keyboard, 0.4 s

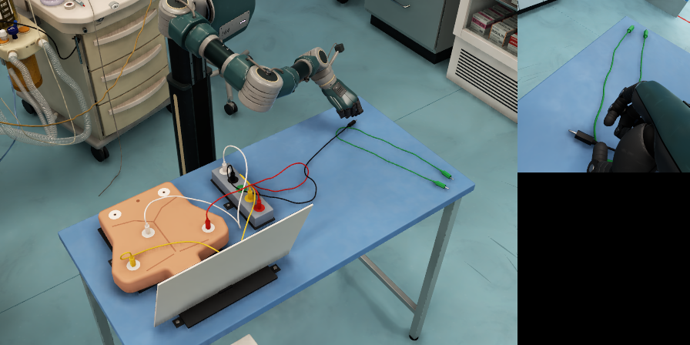R 276 1277 1615, 18 94 28, 73 6 -68, 11, tips 17 28 106, 18 65 107, 7 43 74, -10 40 66, -22 39 59. Base. Camera 1340, -1 69 72, 100 1 0

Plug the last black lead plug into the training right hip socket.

> d4 f25 w5 i1 e1 l1
